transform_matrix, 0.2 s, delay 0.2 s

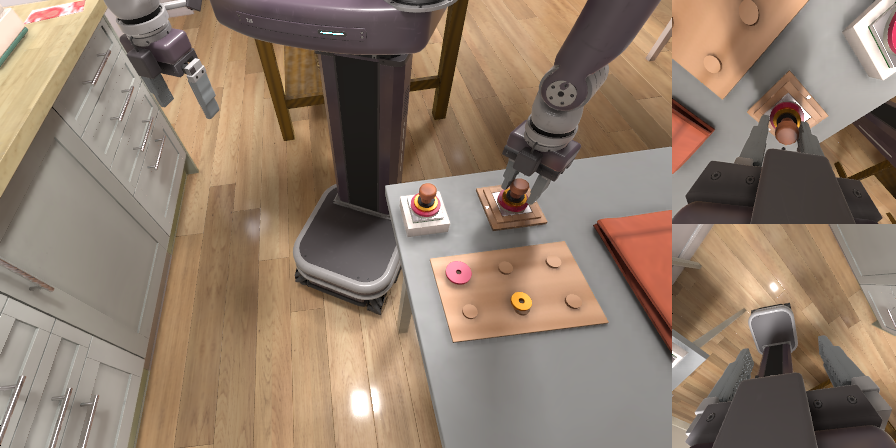R 319 -142 232, 0 0 -100, 0 -100 0, 94. L 168 442 65, 0 2 -100, -40 -91 -2, 42. Base. Camera 679 350 605, -48 -30 -82, -41 91 -10
right matrix: 1.000 0.000 -0.001 0.319 0.000 -1.000 -0.001 -0.142 -0.001 0.001 -1.000 0.232; gripper: 0.094
left matrix: 0.915 -0.404 0.001 0.168 -0.404 -0.914 0.025 0.442 -0.009 -0.023 -1.000 0.065; gripper: 0.042
base: 0.000 0.000 0.000

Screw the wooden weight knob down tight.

right matrix: 1.000 0.000 -0.001 0.319 0.000 -1.000 0.000 -0.142 -0.001 0.000 -1.000 0.232
left matrix: 0.854 -0.520 0.007 0.169 -0.520 -0.854 0.032 0.442 -0.011 -0.031 -0.999 0.065; gripper: 0.002
